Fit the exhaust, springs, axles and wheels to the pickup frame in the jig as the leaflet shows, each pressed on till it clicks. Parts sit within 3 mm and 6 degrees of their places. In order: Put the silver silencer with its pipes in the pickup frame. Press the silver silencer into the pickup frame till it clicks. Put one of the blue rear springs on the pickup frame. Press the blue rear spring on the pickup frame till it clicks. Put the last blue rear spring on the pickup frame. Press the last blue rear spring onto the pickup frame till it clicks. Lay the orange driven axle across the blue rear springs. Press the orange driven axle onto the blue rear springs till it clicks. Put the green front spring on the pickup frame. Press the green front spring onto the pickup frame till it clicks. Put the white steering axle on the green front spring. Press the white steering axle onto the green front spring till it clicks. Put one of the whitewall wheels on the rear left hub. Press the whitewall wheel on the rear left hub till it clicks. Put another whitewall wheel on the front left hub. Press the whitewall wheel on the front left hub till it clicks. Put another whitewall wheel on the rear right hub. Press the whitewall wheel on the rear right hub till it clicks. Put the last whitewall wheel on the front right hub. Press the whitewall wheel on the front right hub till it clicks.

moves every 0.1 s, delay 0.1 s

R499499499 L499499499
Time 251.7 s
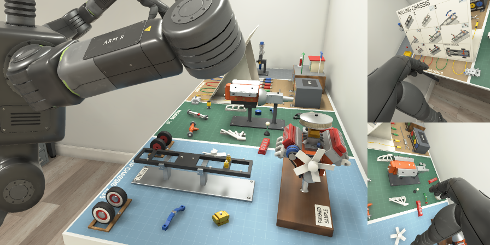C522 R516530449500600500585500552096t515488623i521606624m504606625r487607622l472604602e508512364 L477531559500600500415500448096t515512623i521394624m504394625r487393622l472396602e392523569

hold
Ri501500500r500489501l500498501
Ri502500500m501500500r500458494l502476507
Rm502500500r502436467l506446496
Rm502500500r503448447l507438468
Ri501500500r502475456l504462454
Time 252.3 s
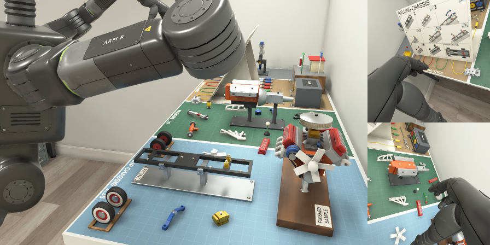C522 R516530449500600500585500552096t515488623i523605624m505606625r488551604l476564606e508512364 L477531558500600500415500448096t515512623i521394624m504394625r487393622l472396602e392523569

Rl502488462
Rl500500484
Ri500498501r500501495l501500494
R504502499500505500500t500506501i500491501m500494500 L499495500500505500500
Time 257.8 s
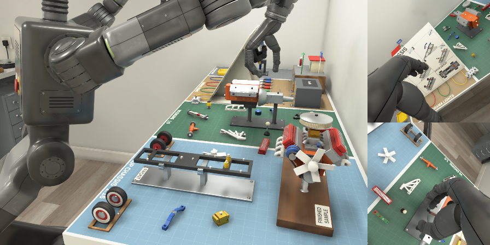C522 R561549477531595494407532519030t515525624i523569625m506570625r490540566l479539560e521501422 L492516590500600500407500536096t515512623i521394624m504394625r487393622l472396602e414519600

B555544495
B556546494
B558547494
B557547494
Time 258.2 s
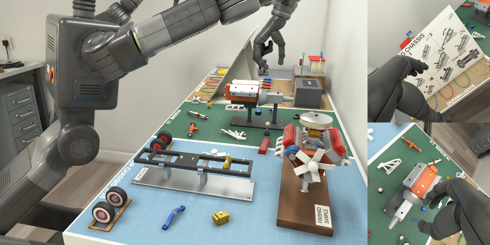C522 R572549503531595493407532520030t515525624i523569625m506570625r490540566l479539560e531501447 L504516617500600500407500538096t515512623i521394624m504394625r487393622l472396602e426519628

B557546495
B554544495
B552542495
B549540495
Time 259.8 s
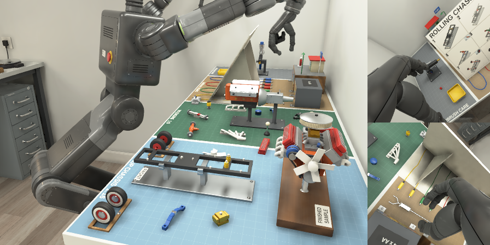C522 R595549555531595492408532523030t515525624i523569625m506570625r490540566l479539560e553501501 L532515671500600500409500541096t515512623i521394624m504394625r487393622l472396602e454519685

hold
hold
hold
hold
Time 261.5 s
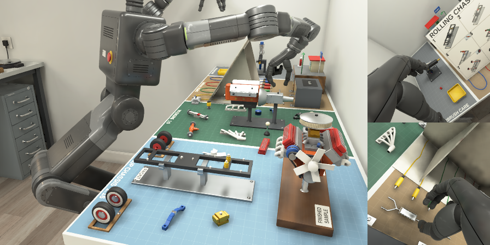C522 R595585557510599497404510526030t515525624i523569625m506570625r490540566l479539560e560522505 L532515672500600500409500541096t515512623i521394624m504394625r487393622l472396602e454519685

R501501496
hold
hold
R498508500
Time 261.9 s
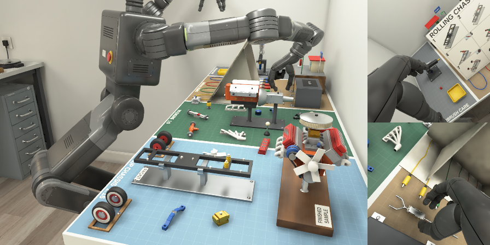C522 R596586555509600497404510526030t515525624i523569625m506570625r490540566l479539560e560523505 L532516672500600500409500541096t515512623i521394624m504394625r487393622l472396602e454519685

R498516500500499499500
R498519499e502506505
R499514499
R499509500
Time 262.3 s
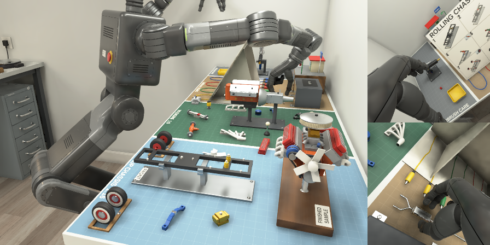C522 R596593555510599497404510525030t515525624i523569625m506570625r490540566l479539560e560525505 L532516672500600500409500541096t515512623i521394624m504394625r487393622l472396602e454519685

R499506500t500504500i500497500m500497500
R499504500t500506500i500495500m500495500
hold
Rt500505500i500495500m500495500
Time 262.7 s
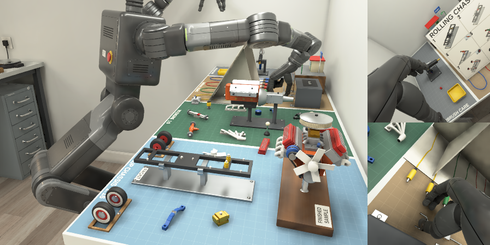C522 R595595556510599497404510525021t515530624i523566625m506565625r490540566l479539560e560526506 L532516672500600500409500541096t515512623i521394624m504394625r487393622l472396602e454519685

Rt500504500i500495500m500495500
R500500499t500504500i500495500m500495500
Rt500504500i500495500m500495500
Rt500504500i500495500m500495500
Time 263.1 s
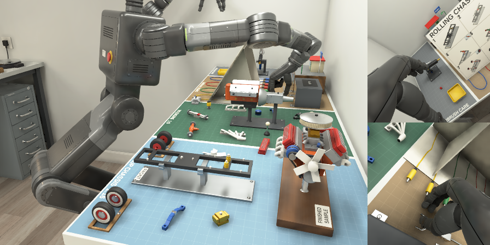C522 R596595556510599497404510525011t515534624i523560626m506560625r490540566l479539560e560526506 L532516672500600500409500541096t515512623i521394624m504394625r487393622l472396602e454519685

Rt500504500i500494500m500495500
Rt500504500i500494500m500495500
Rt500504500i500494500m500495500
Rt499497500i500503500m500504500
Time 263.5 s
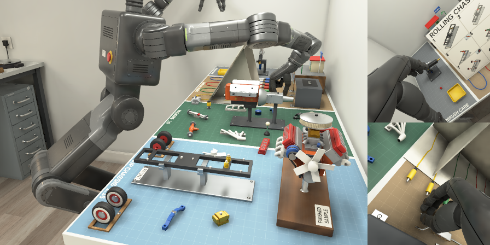C522 R596595556510599497404510525001t516538624i524554626m506554626r490540566l479539560e560526506 L532516672500600500409500541096t515512623i521394624m504394625r487393622l472396602e454519685

R499498499t499490500i501513499m500511500
R499495499t500485500i501520500m500516500
R501487502i500518499
R503481507501500498500i499507500
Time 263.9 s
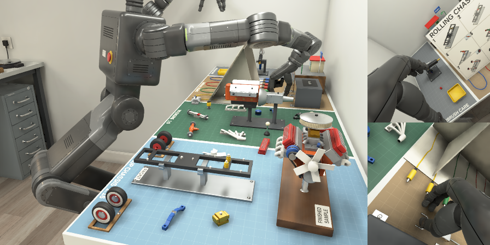C522 R596593556510599497404510526028t515526625i524570625m506567626r490540566l479539560e560525506 L532516672500600500409500541096t515512623i521394624m504394625r487393622l472396602e454519685

R507482516502500496500t500498500i499499500
R511486523502501494500
R513491526502501493500
R512495523502501493500
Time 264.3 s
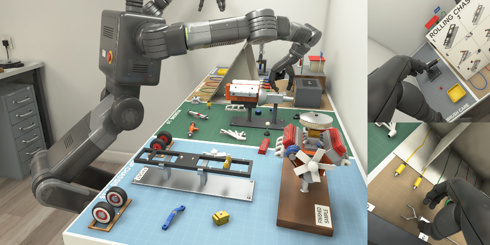C522 R600588564517599500405517527030t515524625i523570625m506569626r490540566l479539560e560523513 L532516672500600500409500541096t515512623i521394624m504394625r487393622l472396602e454519685

R507498514
hold
hold
hold
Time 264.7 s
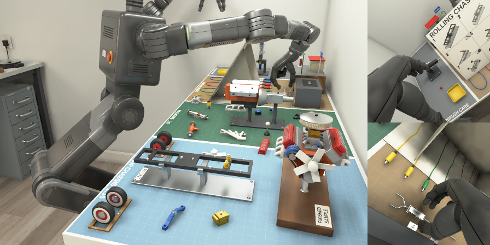C522 R603588568520598501406520527030t515524625i523570625m506569626r490540566l479539560e560524516 L532516672500600500409500541096t515512623i521394624m504394625r487393622l472396602e454519685

hold
R499505499501501500500
R499510500501503499500
R499513499
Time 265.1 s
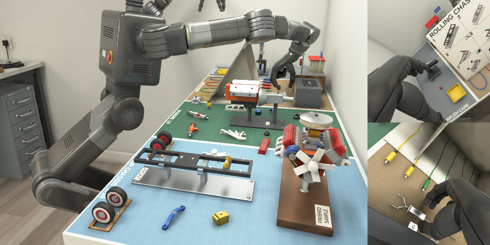C522 R603590568521598501406520529030t515524625i523570625m506569626r490540566l479539560e560524515 L532516672500600500409500541096t515512623i521394624m504394625r487393622l472396602e454519685

R499512499
R499510499
R499506500t500504500i500497500m500497500
R500503499t500506500i500495500m500494500
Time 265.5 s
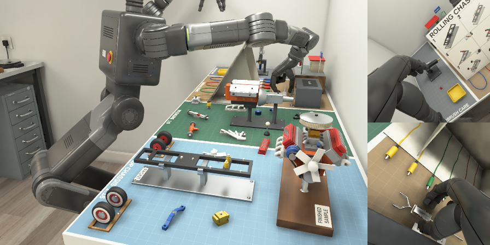C522 R603594568521598501407520530029t515525625i523569625m506569626r490540566l479539560e560527515 L532516672500600500409500541096t515512623i521394624m504394625r487393622l472396602e454519685

R501501499i500495500
Rt500505500i500495500m500494500
R499500499t500504500i500495500m500494500
Rt500505500i500495500m500494500
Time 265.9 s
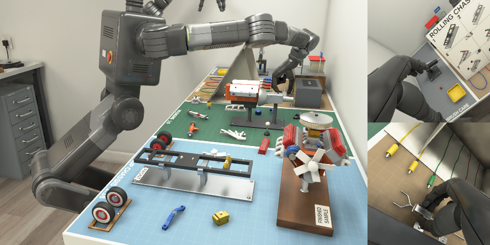C522 R603595568521598501407520530017t515531625i523563626m506562626r490540566l479539560e560527516 L532516672500600500409500541096t515512623i521394624m504394625r487393622l472396602e454519685

Rt500500499i500494500m500500499
R500499499t500506498i500498499m500497498
R499496499t501513496i499496498m500495497r500501498l500500498
R498492499t502520494i499494497m500491497r500500497l501500497
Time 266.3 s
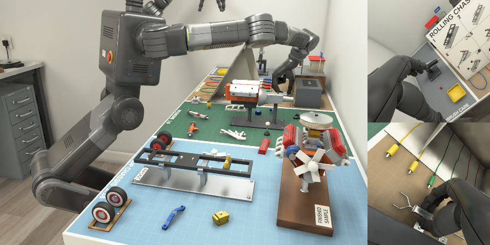C522 R603595568521598501407520530015t515531624i524561625m506561625r490540566l479539559e560527516 L532516672500600500409500541096t515512623i521394624m504394625r487393622l472396602e454519685

R496485499i499492497
R494479498r500500497l501501497
R491469495m499491496r500500497
R489460491l500500498
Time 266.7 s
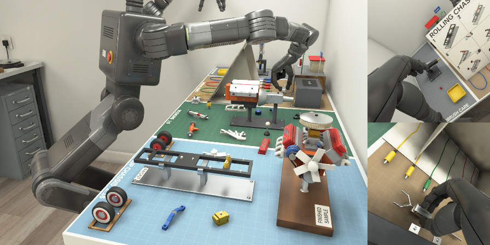C522 R601587567521598501407520530013t515532624i524561625m506560626r490540562l479540556e560522512 L532516672500600500409500541096t515512623i521394624m504394625r487393622l472396602e454519685

R488451486r500500497l500500498
R488447482e493473479
R490446480r500501497l500501498e493474483
R492446479500500501500e491476486
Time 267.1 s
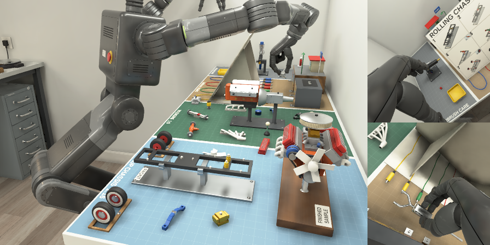C522 R597566561522598501407520530013t515532624i524561625m506560625r490540559l479540553e557511502 L532516672500600500409500541096t515512623i521394624m504394625r487393622l472396602e454519685

R494453481e492481489
R496463484r500501499l500501498e494485494
R497476489
R497486493
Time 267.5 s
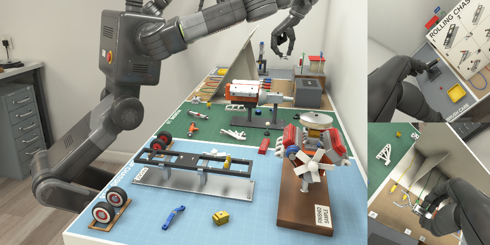C522 R595550554521598501407520530013t515532624i524561625m506560625r490541557l478541551e554504498 L532516672500600500409500541096t515512623i521394624m504394625r487393622l472396602e454519685

R498493496r499501499
hold
hold
hold
B500500497
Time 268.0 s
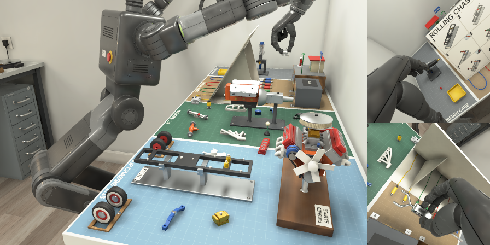C522 R595548553521598501407520530013t515532624i524561625m506560625r490542556l478542551e554503498 L532516672500600500409500541096t515512623i521394624m504394625r487393622l472396602e454519685

B498501489
B496502478
B494503465
B492504454
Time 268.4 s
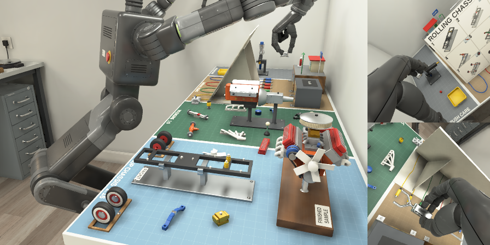C522 R593548545521598500409520535013t515532624i524561625m506560625r490542556l478542551e549503491 L537516666500600500411500546096t515512623i521394624m504394625r487393622l472396602e460519684

B490505444
B489505437
B488506428
B487507424
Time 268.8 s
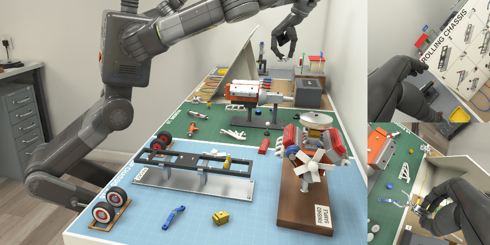C522 R584548517521598496416520551013t515532624i524561625m506560625r490542556l478542551e531503472 L551516647500600500421500561096t515512623i521394624m504394625r487393622l472396602e479519678

B486508421
B486507420
B486507419
B487507422
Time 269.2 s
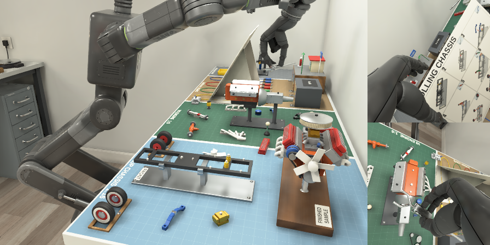C522 R565548485519598492430520569013t515532624i524561625m506560625r490542556l478542551e503503454 L563515619500600500437500578096t515512623i521394624m504394625r487393622l472396602e500519666

B487507426
B488506433
B490505441
B492504449
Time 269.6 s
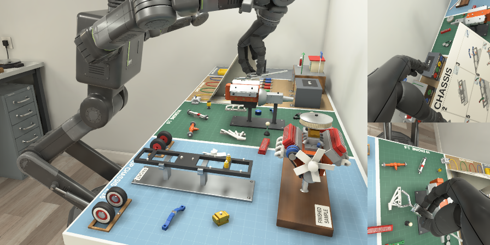C522 R546548464517598488444519580013t515532624i524561625m506560625r490542556l478542551e483503445 L568516596500600500452500588096t515512623i521394624m504394625r487393622l472396602e513519655

B493503460
B495502472
B497502485
hold
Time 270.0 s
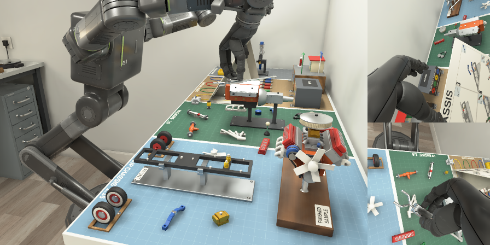C522 R533548452516598487453519586013t515532624i524561625m506560625r490542556l478542551e465503440 L569515581500600500462500593096t515512623i521394624m504394625r487393622l472396602e522519645

hold
hold
hold
hold
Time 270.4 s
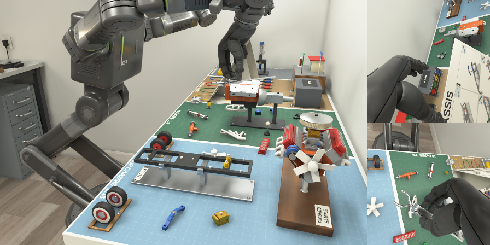C522 R533548453516598486453520586013t515532624i524561625m506560625r490542556l478542551e465503441 L569516582500600500462500593096t515512623i521394624m504394625r487393622l472396602e522519645

hold
hold
hold
R492504489500503500500
R483510477500508500500
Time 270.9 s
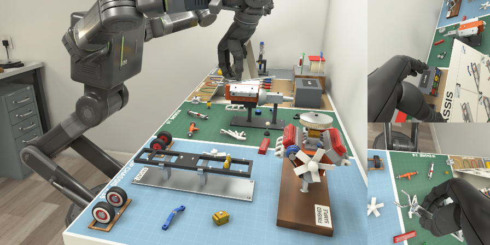C522 R533548453516598486453520586013t515532624i524561625m506560625r490542556l478542551e464504440 L569516582500600500462500593096t515512623i521394624m504394625r487393622l472396602e522519645

R474517463500514499500
R468521455500520499500
R466523452501524499500
R467524453500526498500
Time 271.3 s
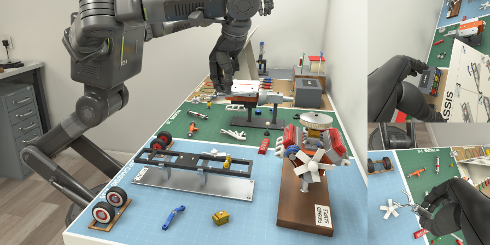C522 R522556436513598483474520595013t515532624i524561625m506560625r490542556l478542551e448509429 L569516582500600500462500593096t515512623i521394624m504394625r487393622l472396602e522519645

R467525452500527499500
R468525453500526499500e461515487
R471525458500521499500
R475523465499517499500
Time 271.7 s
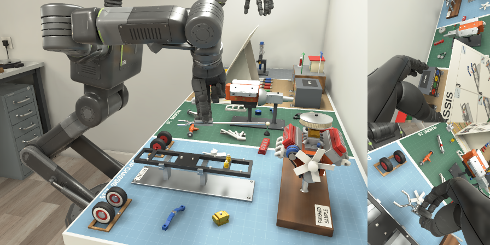C522 R509567416508598480511519598013t515532624i524561625m506560625r490542556l478542551e432516422 L569516582500600500462500593096t515512623i521394624m504394625r487393622l472396602e522519645

R482520476499511500500
R489516485499507500500
R495508494
R498502499t503517494i498491497r500501499
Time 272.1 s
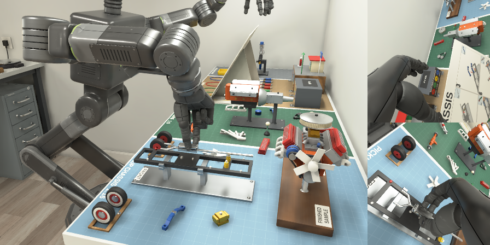C522 R503575407505598478525520595013t515532624i524561625m506560625r490542556l478542551e427520421 L569515581500600500462500593096t515512623i521394624m504394625r487393622l472396602e522519645

hold
R499498501
hold
hold
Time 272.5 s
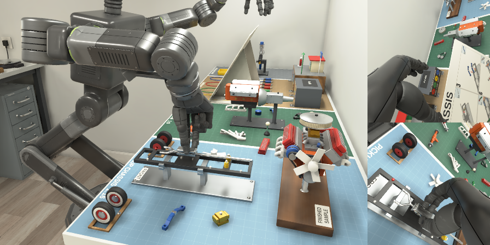C522 R502576406505597478525520595013t517532624i523561625m506560625r490543556l478542551e427520421 L569516582500600500462500593096t515512623i521394624m504394625r487393622l472396602e522519645

R500498502
R500497502
hold
hold
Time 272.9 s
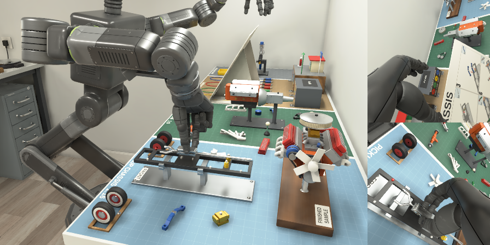C522 R502576406505597478525520595013t517532624i523561625m506560625r490543556l478542551e427520421 L569516582500600500462500593096t515512623i521394624m504394625r487393622l472396602e522519645

hold
R500500501497497502500t500517494m500493497
R501501501495495504500
R501502501496496503500
R500502501
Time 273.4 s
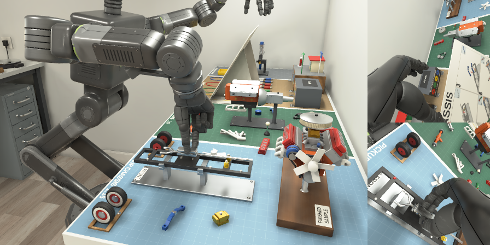C522 R503576406503596474520525595013t516532624i523561625m506560625r490543556l478542551e429519421 L569516582500600500462500593096t515512623i521394624m504394625r487393622l472396602e522519645

R499503501
R499503501
R499502501
R499502501
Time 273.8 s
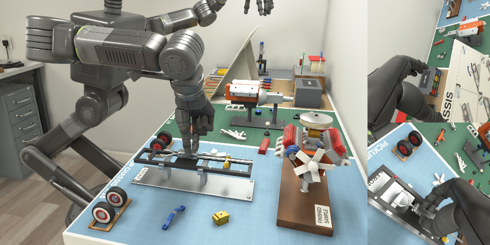C522 R503578406503596474520525595013t516532624i523561625m506560625r490543556l478542551e429519421 L569515582500600500462500593096t515512623i521394624m504394625r487393622l472396602e522519645

R499502501
R499502501
hold
hold
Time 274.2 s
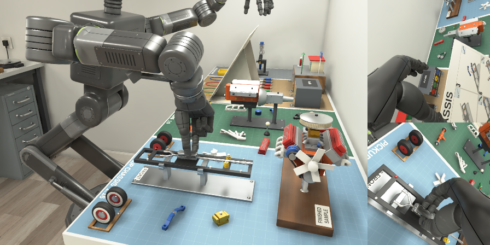C522 R503579406503596473520525595013t516532624i523561625m506560625r490543556l478542551e429520421 L569516582500600500462500593096t515512623i521394624m504394625r487393622l472396602e522519645

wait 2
Rt501513496i499494498m500495498
Rt500504499i500498499m500498499
Rt500499500i500501500m500501500
Rt500499500m500502500
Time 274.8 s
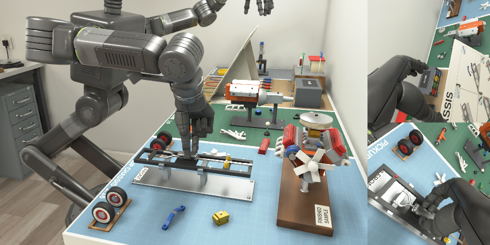C522 R503579406503596474520525595016t516530625i523561625m506560625r490543556l478542551e429520421 L569516582500600500462500593096t515512623i521394624m504394625r487393622l472396602e522519645

Rt500499500i500502500m500502500
Rt500499500i500503500m500503500
Rt500498500i500504500m500503500
Rt500498499i500502500
hold
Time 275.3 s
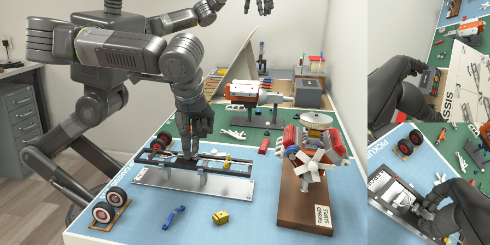C522 R503579406503596474520525595021t516528625i523564625m506564625r490543556l478542551e429520421 L569516582500600500462500593096t515512623i521394624m504394625r487393622l472396602e522519645

hold
Rt500498500i500503500m500504500r500499501l500499501
R499495501t499497500i500504500m500505500r500499502
R499491500t499498501i500505501r500498506l501498505
R499487499r500499505l501499504
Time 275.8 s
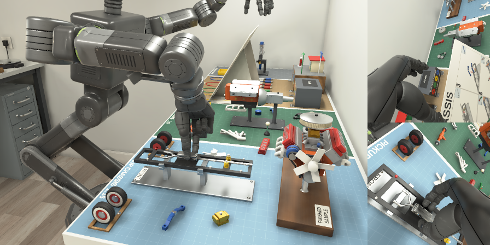C522 R503578406503596474520525595028t516525624i523567625m506568625r490542557l478541552e429520421 L569516582500600500462500593096t515512623i521394624m504394625r487393622l472396602e522519645

R497486496500501500500
R494489489503505500500r500500502l501499503
R491494484506509499500r500500502
R493501487r500500502l501499503
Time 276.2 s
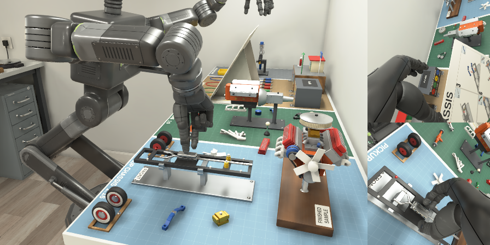C522 R501574403502597476524523594030t515525625i523570626m506569625r490541562l479539556e428519421 L569516582500600500462500593096t515512623i521394624m504394625r487393622l472396602e522519645

R496507495r500500502l500500502
R499510501500500500500r500500502
R500513502r500500502
R499516500i501502500l500500501
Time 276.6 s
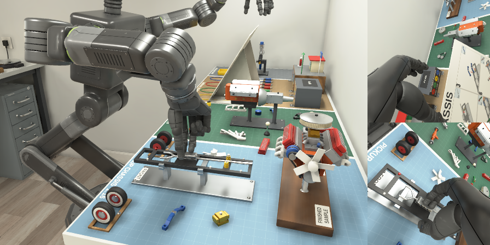C522 R500575401502598479528519594029t515525625i523567625m506569625r490541565l479539559e428520421 L569515582500600500462500593096t515512623i521394624m504394625r487393622l472396602e522519645

R499518497i501505501
R498517496i501508502m500503501
R498514495i501511504m500505503
R498505494i502513504m500507503
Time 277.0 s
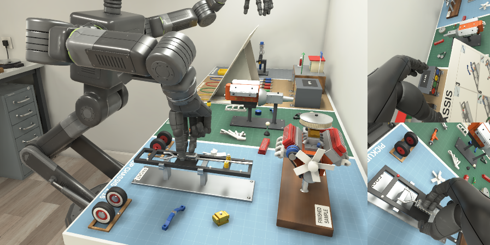C522 R500577402502598480528518594023t515525625i523561622m506565623r490541566l478539560e429521421 L569516583500600499462501593096t515512623i521394624m504394625r487393622l472396602e522519645

R498495494i502515505m500508504
R498485496i502514504
R498478499i501512502m500504501
R499480502i500501500m500499499
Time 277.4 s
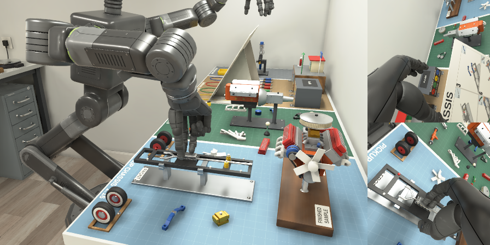C522 R500573400501598480528519594034t515525625i525575627m506572627r490541566l478539560e429520421 L569516581500600500462500593096t515512623i521394624m504394625r487393622l472396602e522519645

Ri499494499m500497499
Ri499492499m500497499
Rm500498499
Ri500498499
